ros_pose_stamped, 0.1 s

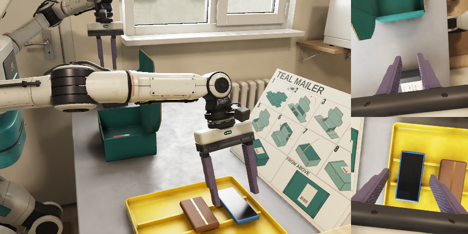R 643 -482 50, 10 -34 -94, -99 -2 -10, 90. L 450 197 211, -1 -9 -100, -100 1 1, 35. Base. Camera 317 -999 500, 30 87 -39, 95 -32 0
right_pose: {position: {x: 0.6429, y: -0.4823, z: 0.0503}, orientation: {x: 0.696, y: -0.695, z: 0.158, w: 0.084}}
right_gripper: {position: 0.0904}
left_pose: {position: {x: 0.4499, y: 0.1973, z: 0.2115}, orientation: {x: 0.702, y: -0.711, z: 0.029, w: 0.033}}
left_gripper: {position: 0.0348}
base: {forward: 0.0000, left: 0.0000, turn_left: 0.000}

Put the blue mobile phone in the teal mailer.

right_pose: {position: {x: 0.6429, y: -0.4820, z: 0.0359}, orientation: {x: 0.698, y: -0.694, z: 0.159, w: 0.083}}
right_gripper: {position: 0.0884}
left_pose: {position: {x: 0.4498, y: 0.1973, z: 0.2115}, orientation: {x: 0.702, y: -0.711, z: 0.029, w: 0.033}}
base: {forward: 0.0000, left: -0.0001, turn_left: 0.000}
